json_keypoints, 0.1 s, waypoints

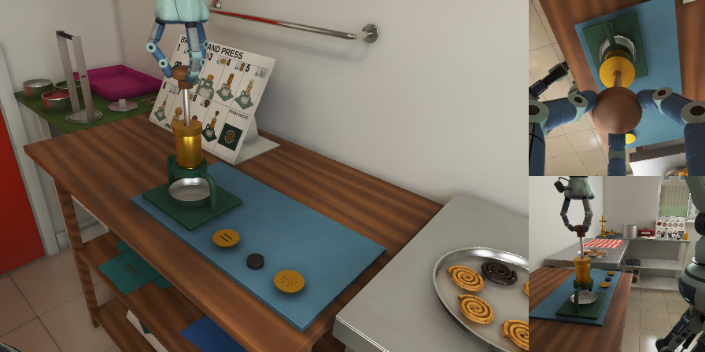R 512 77 1107, -1 1 -100, 49 -87 -1, 40, tips 0 -29 146, 25 15 146, -22 13 146. Base. Camera -71 -401 1312, 77 40 -50, 48 -88 4
{"arm": {"points": [513.2, 76.1, 1227.3, 497.6, 102.8, 1107.5, 527.2, 50.7, 1107.1], "thumb": [0.0, -28.8, 145.5], "index": [25.2, 14.8, 145.9], "middle": [-22.3, 13.0, 146.1]}, "base": [0.0, 0.0, 0.000]}

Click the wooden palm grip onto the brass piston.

{"arm": {"points": [513.0, 76.0, 1230.3, 501.1, 96.5, 1110.5, 523.7, 56.8, 1110.1], "thumb": [0.0, -9.1, 137.4], "index": [-0.4, 0.4, 132.9], "middle": [3.6, -2.1, 131.9]}, "base": [-0.1, 0.7, 0.000]}
